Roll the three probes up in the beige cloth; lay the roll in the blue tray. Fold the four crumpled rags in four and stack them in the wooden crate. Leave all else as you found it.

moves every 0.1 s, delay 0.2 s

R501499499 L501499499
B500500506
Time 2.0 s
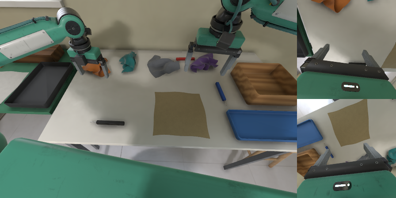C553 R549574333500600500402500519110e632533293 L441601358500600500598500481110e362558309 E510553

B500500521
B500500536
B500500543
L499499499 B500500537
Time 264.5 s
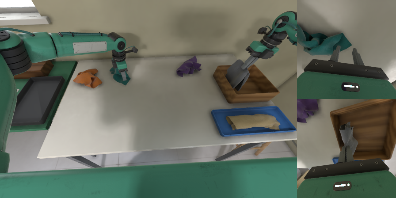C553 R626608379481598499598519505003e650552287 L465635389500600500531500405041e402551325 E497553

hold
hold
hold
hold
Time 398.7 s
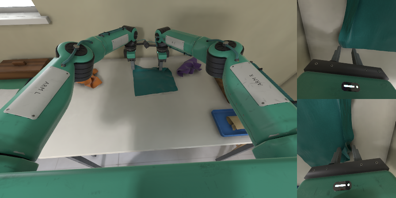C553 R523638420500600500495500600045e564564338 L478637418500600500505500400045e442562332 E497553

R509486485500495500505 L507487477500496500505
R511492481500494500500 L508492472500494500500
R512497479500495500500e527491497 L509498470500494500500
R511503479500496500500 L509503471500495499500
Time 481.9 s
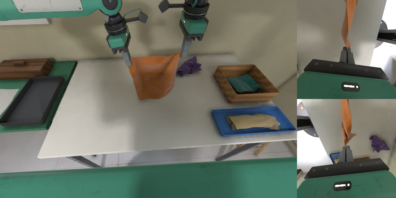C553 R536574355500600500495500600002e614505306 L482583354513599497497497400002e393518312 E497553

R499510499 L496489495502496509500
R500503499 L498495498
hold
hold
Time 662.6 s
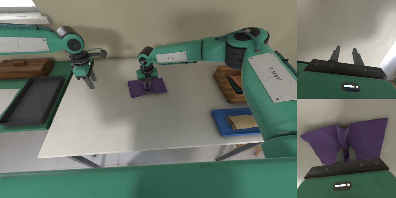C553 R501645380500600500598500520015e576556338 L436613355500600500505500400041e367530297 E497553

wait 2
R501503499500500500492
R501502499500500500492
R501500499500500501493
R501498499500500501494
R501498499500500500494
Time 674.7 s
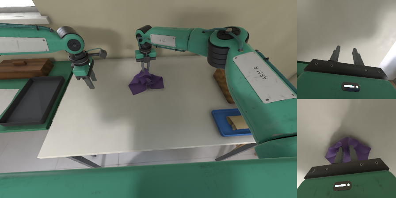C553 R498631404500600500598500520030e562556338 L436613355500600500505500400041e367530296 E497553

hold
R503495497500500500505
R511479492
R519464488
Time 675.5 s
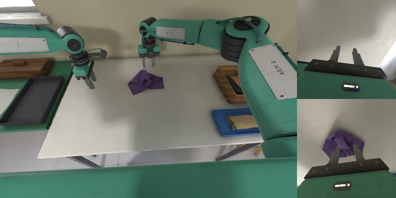C553 R504621401500600500598500520045e570548338 L436613355500600500505500400041e367530297 E497553

R501499498500499500500 L502500499
R506501496500493500500 L509502502500498500500
R511503495500486500503 L516506505500496500500
R514504495500483501500 L519509508500495500500
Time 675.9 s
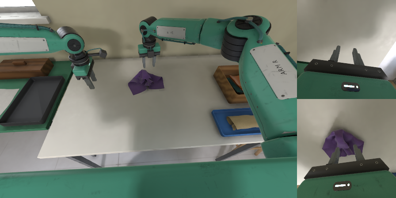C553 R504621400501600500597499524045e571548337 L437614355500600500506500400041e369530298 E497553

R514504494500482501505 L519510508500495500503
R513504494500482500500 L519509507500495500500
R512504493500482500500 L519508507501495500500
R513504493500483500500 L518509507501495500500e518502516
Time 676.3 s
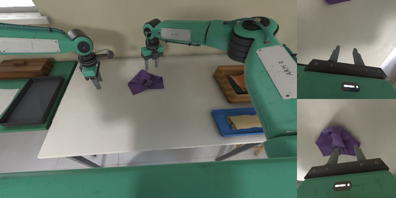C553 R509623398500600500589500545050e577549337 L444618358500600500512500401044e374531304 E497553

R513504494500483500503 L518509508500495500503
R513504494500482500500 L519509508500495500500
R513504494500482500500e510502498 L519509507500495500500
R511504493500482500500e509501498 L518509507500496500500
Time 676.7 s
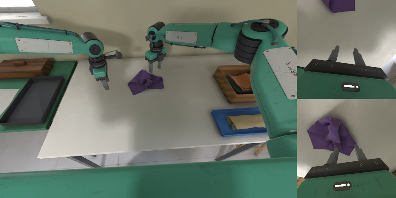C553 R514625396500600500575500567053e583550336 L451622362500600500519500402047e382532311 E497553

R510504493500483500500e510502497 L518508507500496500500
R508505493500483500500 L518509507501495500500
R507507493500483500500 L518510508501495500504
R504507493500482500500 L518509508500495500500
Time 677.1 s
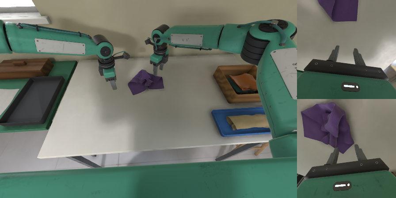C553 R519628393500600500552500586053e588550335 L460627365500600500527500404047e389534316 E497553

R503507492500482500500 L518509507500495500500e520505512
R503507492500483501500 L518509507500495500500
R503507493500483501500 L518509507500495500500
R503508493500483500500 L519509507501495500500
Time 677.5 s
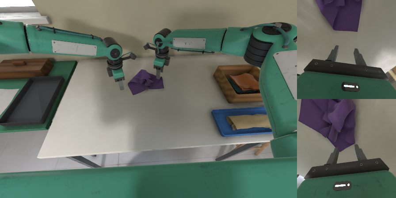C553 R520631391500600500531500595053e591552334 L467631368500600500533500406051e397537321 E497553

R502508493500483500500 L518509508501495500504
R502508492500483500500 L517509508500495500500
R502507492500484500500 L516508506500496499500
R502504495500490500500 L511505503
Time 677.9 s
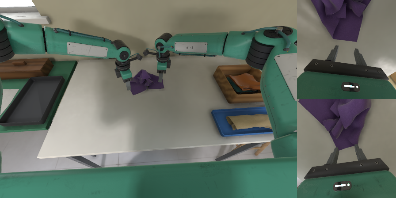C553 R521635388500600500503500600053e593554334 L475635372499600500541500409055e404541325 E497553

R501500498501496500500 L504501501501499500500
hold
R500499499500500500500
hold
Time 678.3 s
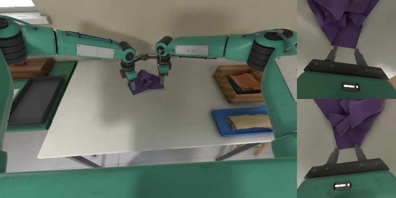C553 R521636387500600500493500600053e594555333 L478637374500600500543500410055e407542326 E497553

hold
hold
hold
L499499499
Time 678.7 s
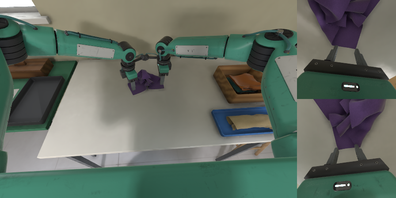C553 R521636387500600500493500600053e593555333 L478637374500600500543500410055e407542326 E497553

R499498499
L499499499
hold
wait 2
R506513495500501500497 L501511497500500500497e505507503
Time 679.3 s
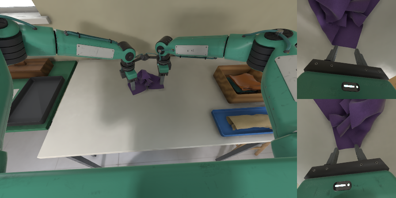C553 R521636387500600500493500600053e593555333 L478637374500600500543500410055e407542326 E497553

R510525493500502500500 L502523495e507511504
R509526494500502500500 L502526496
R503517497 L501519499
R500508499 L499511499
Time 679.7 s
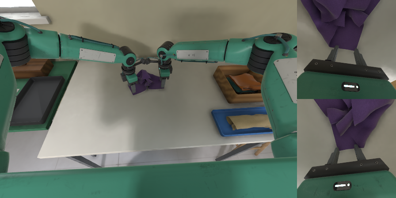C553 R524644385500600500495500600050e595559333 L478645372500600500543500410052e408545327 E497553

hold
hold
R500504499499500500494 L499505499500500500493
hold
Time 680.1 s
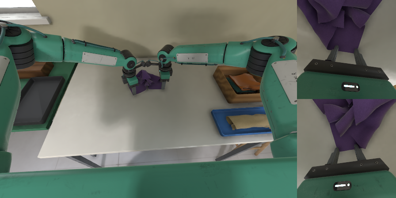C553 R524645386500600500496500600048e595560334 L478646373500600500543500410052e409547328 E497553

hold
L499504499500500501500
R500504498500500500493 L499504499500500501494
hold
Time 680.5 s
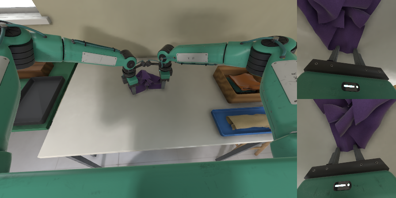C553 R524645386500600500496500600044e595560334 L479646373500600500543500410045e409547328 E497553

hold
hold
R500504498499500499495 L499504499500500500493
hold
hold
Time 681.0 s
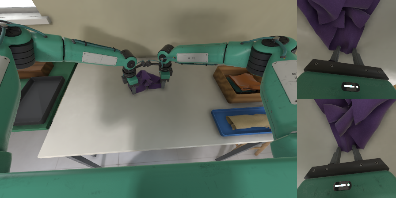C553 R524645386500600501496499600033e595560334 L479646373500600500543500410033e409547328 E497553

hold
R500504499500500500493 L499504499500500501494
hold
L499504499500500500500
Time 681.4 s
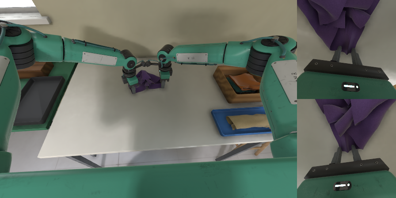C553 R524645386500600501496499600026e595560334 L479646373500600500543500410027e409547328 E497553

R500504498499500500500
R500504498499500500495 L499504499500500500493
hold
hold
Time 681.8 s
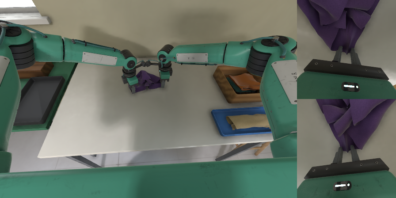C553 R524645386500600501496499600021e595560334 L479646373500600500543500410021e409547328 E497553

hold
R500504498499500500493 L499504499500500500494
hold
hold
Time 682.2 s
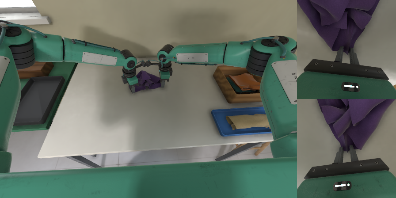C553 R524645386500600500496500600015e595560333 L479646373500600500543500410015e409547328 E497553

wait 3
R500503499500499499493 L499503499500500500492
R500501499500499499493 L499502499500500500492
R500499498499500500495 L499500499500500500493
R500498498 L499498499
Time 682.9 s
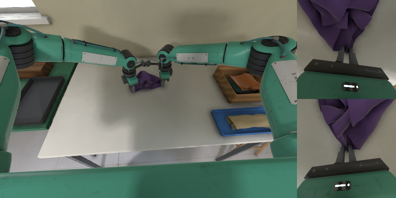C553 R524645386500600501495499600006e595559333 L478646373500600500543500410006e408547328 E497553

R500497498 L499498499500500501495
hold
R500498499
hold
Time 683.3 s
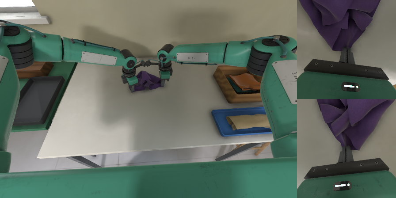C553 R524645385500600500495500600002e595559333 L478646372500600500543500410002e409546327 E497553

hold
L500499499
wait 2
R502488498 L498488500500503499500
R504477498 L496477501500506499500
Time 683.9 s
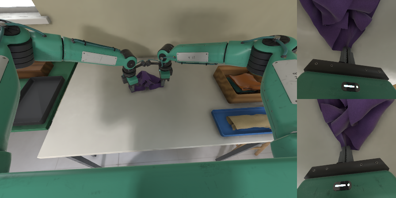C553 R524644385500600500495500600002e595559333 L478646372500600500543500410002e409546327 E497553

R505471498e505484498 L495470501500507500500e495486496
R504472496 L496471500500507501500e496486496
R504472497 L496472502500507500500e496487496
R504473498 L495473503500507500500
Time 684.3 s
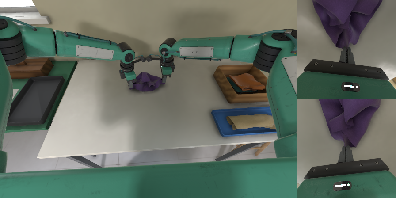C553 R526633384500600500495500600002e598553332 L476634373500600500534500406002e406541325 E497553

R504473499 L496473504500508500500
R504473499 L497472505500508500500
R504473499 L497473506500508500500
R504473499 L497473507500508500500
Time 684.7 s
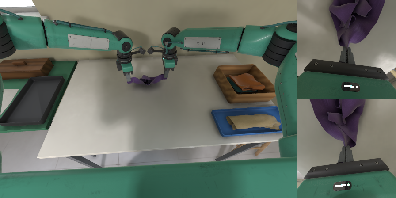C553 R528623384500600500496500600002e601547330 L475624376500600500524500403002e403536323 E497553

R504472500 L496473507500508500500e501491498
R504473500 L496472507500509500500e502490498
R503472500 L497472507500508500500e503492499
R503472500 L497471507500506500500e503493499
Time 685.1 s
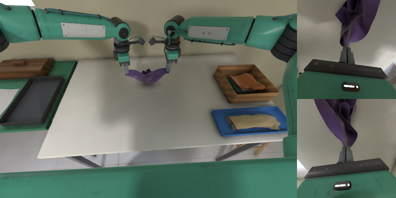C553 R530610384500600500495500600002e603542328 L473611379500600500510500401002e403531322 E497553

R502470501 L498470505500505500500e503491498
R502469501 L498469504
R501467502 L498468503
R501467503 L499468502
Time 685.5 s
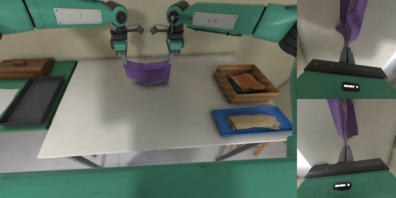C553 R531597385500600500496500600002e603536327 L472598382500600500505500400002e403527320 E497553

R500467503 L499466503e505488497
R501470503 L498469503e506488498
R501480501 L499480501500501500500
R500492500
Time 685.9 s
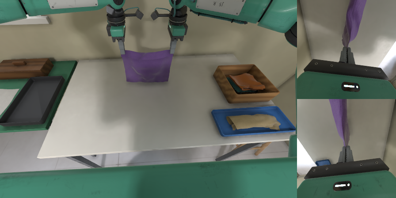C553 R531586386500600500496500600002e602531326 L472587384500600500505500400002e404521319 E497553

hold
hold
hold
hold
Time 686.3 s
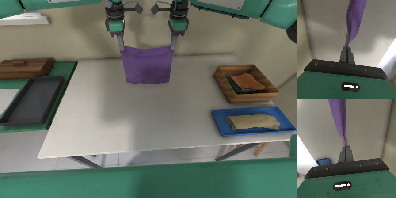C553 R531584387500600499495501600002e602530326 L472585384500600500504500400002e404521319 E497553

hold
hold
hold
hold
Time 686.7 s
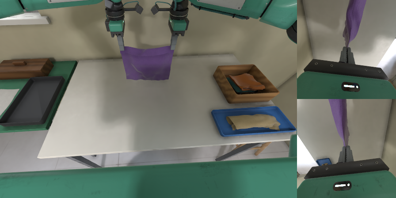C553 R531584387500600500496500600002e602530326 L472585384500600500504500400002e404521319 E497553

hold
hold
hold
hold
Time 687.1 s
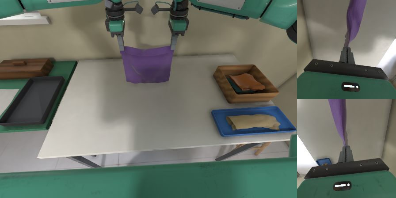C553 R531584387500600500496500600002e602530326 L472585384500600500504500400002e404521319 E497553

hold
hold
hold
hold
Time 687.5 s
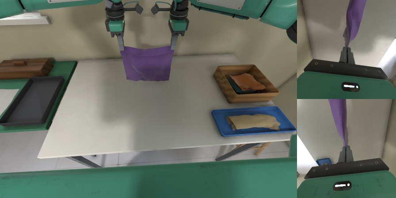C553 R531584387500600500496500600002e602530326 L472585384500600500504500400002e404521319 E497553

R500508497 L499508497
R501517495 L499517495
R501522493 L499522493
R501521491 L500521491
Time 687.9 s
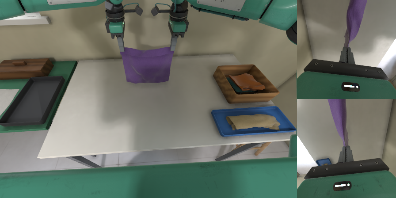C553 R531588386500600500496500600002e603532326 L472589383500600500504500400002e403523319 E497553

R501521486e506506499 L500521486e495506500
R501521482 L500521482
R502521478 L501521478
R501523475 L501523476
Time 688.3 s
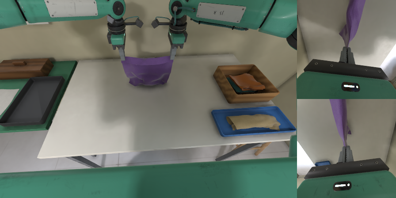C553 R532597381500600500496500600002e606535325 L472598378500600500504500400002e400525319 E497553

R501524474 L501524475
R501524472 L501525472e492506498
R501524470 L501525471e493505498
R502524470 L502524470e495505499
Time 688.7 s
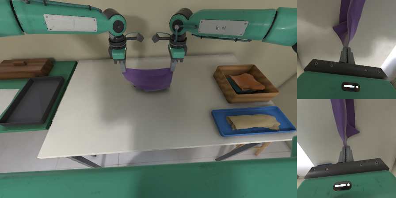C553 R532608370500600500495500600002e611538324 L472609367500600500504500400002e396528318 E497553

R502524470 L502524470
R502523471 L502524471
R501522472 L501523472
R501520472e505506498 L501520472500500500500
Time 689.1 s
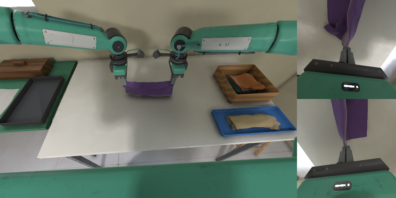C553 R533618358500600500496500600002e616542322 L473619355500600500504500400002e394530317 E497553

R501518473 L501518473
R501517474 L501518474
R501517474 L501517475e501505502
R501515475 L501515476
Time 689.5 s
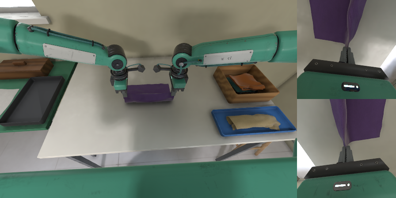C553 R533627347500600500495500600002e618545321 L473628344500600500504500400002e392533318 E497553

R501512477 L501512477
R501510479 L501511479
R501509483 L501510483
R500509488 L501510487
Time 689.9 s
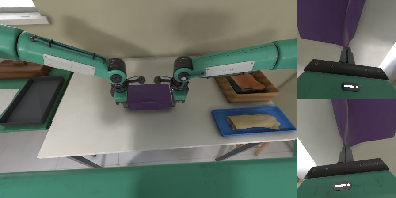C553 R534633338500600500496500600002e620548320 L474634335500600500504500400002e392534318 E497553

R500510493 L500511493
R500512498 L500512498
R500512502 L499512503
R499511505 L499511505e506506504
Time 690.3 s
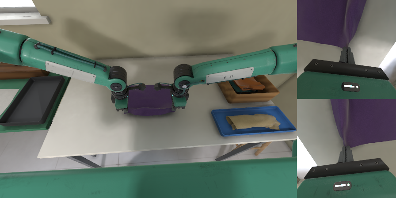C553 R534638335500600499495501600002e620551321 L474639332500600500504500400002e393537319 E497553

R499509506 L499509505
R500507505501500500500 L500507505
R500504502 L499504503
hold
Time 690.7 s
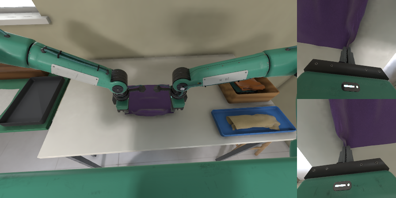C553 R534642337500600500495500600002e619553321 L474643334500600500504500400002e394539320 E497553

L500500499
hold
hold
hold
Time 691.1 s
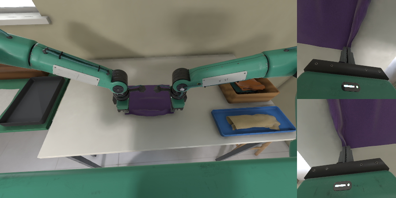C553 R534642337500600500495500600002e619554321 L474644335500600500504500400002e395540321 E497553

hold
R500506500e497501502 L500506499
R500511499500500500513 L500511498500500501513
R500509496 L500509495
R500503493500500500515 L500504492500500500510
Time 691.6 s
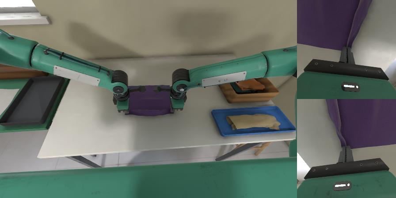C553 R534645337500600500496500600015e618554322 L474645335500600500504500400015e395541321 E497553

R500502491 L499504491
R500502492500500500510 L499504492500500500511
R501502493 L499504492
R501502493500500500510 L500504492500500500510
